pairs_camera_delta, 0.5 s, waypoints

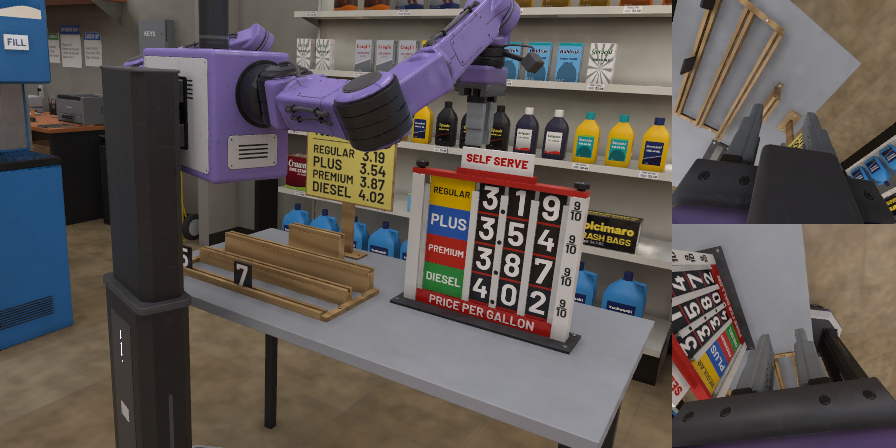R 251 -152 1051, -4 96 26, -57 19 -80, 27. L -225 -302 1695, -4 96 26, 19 -25 95, 47. Base. Camera 558, 4 -96 -26

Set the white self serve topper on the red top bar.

done
